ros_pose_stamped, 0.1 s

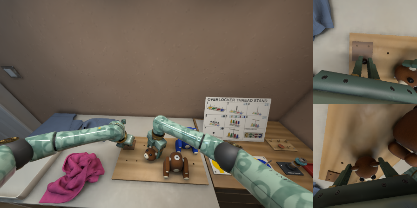R 453 35 64, -16 18 -97, -74 -67 0, 77. L 489 193 68, 28 -6 -96, -18 -98 1, 15. Base. Camera 142 4 657, 79 4 -62, 5 -100 0
right_pose: {position: {x: 0.4529, y: 0.0353, z: 0.0641}, orientation: {x: -0.906, y: 0.404, z: 0.112, w: 0.049}}
right_gripper: {position: 0.0774}
left_pose: {position: {x: 0.4892, y: 0.1929, z: 0.0681}, orientation: {x: 0.985, y: -0.090, z: 0.144, w: 0.019}}
left_gripper: {position: 0.0154}
base: {forward: 0.0000, left: 0.0000, turn_left: 0.000}

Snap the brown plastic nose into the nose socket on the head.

right_pose: {position: {x: 0.4528, y: 0.0353, z: 0.0643}, orientation: {x: -0.906, y: 0.404, z: 0.112, w: 0.049}}
right_gripper: {position: 0.0766}
left_pose: {position: {x: 0.4748, y: 0.1761, z: 0.0834}, orientation: {x: 0.973, y: -0.144, z: 0.174, w: 0.040}}
left_gripper: {position: 0.0005}
